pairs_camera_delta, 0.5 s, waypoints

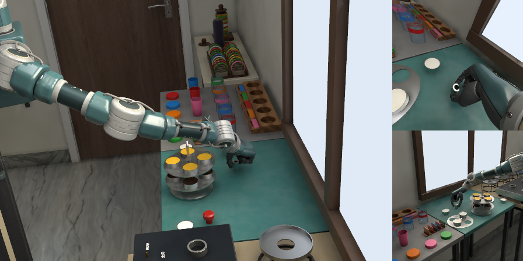R 137 110 1771, -10 72 68, 82 -33 47, 13, tips 15 26 125, 15 65 126, 6 43 75, -10 40 66, -21 39 60. Base. Camera 1745, -9 -89 -46

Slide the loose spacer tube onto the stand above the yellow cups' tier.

position x=+0 y=+0 z=-1 rotation rx=+0.0 ry=+0.1 rz=+0.0 grip=-13 thumb thumb_x=+0 thumb_y=+8 thumb_z=-2 index index_x=+0 index_y=-9 index_z=-1 middle middle_x=+0 middle_y=+0 middle_z=-1 ring ring_x=+0 ring_y=+0 ring_z=+0 little little_x=+0 little_y=+0 little_z=-1 | base forward=+0 left=+0 turn_left=+0.0
